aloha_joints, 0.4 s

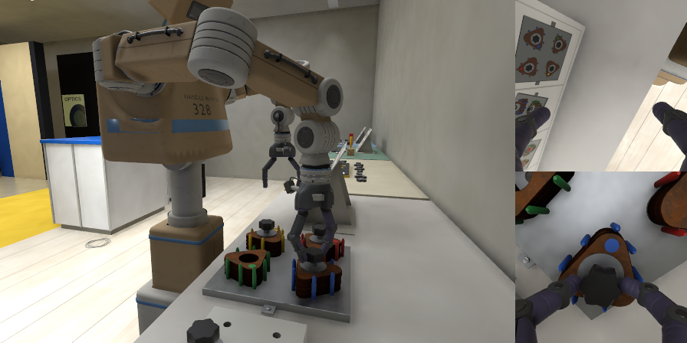R joints 90 25 -109 81 -71 2 98, 432 -240 88, 0 0 -100, 65 76 0, 36, tips 0 -27 146, 0 26 146. L joints 105 21 -118 129 -64 -3 -143, 277 184 136, 0 0 -100, -92 -40 0, 102, tips 0 60 146, 0 -59 147. Torso joints 618. Base. Camera 484 -810 352, -28 94 -17, 96 29 0
[1.838, 0.372, -2.063, 2.259, -1.110, -0.054, -2.488, 0.81, 0.000, 0.060, 0.146, 0.000, -0.059, 0.147, 1.564, 0.436, -1.900, 1.419, -1.235, 0.038, 1.703, 0.29, 0.000, -0.027, 0.146, 0.000, 0.026, 0.146, 0.618, 0.000, 0.000, 0.000]

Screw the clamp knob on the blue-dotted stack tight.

[1.838, 0.372, -2.063, 2.258, -1.110, -0.054, -2.489, 0.81, 0.000, 0.060, 0.146, 0.000, -0.060, 0.147, 1.564, 0.437, -1.900, 1.415, -1.236, 0.038, 1.705, 0.39, 0.000, -0.034, 0.146, 0.000, 0.033, 0.146, 0.618, 0.000, 0.000, 0.000]
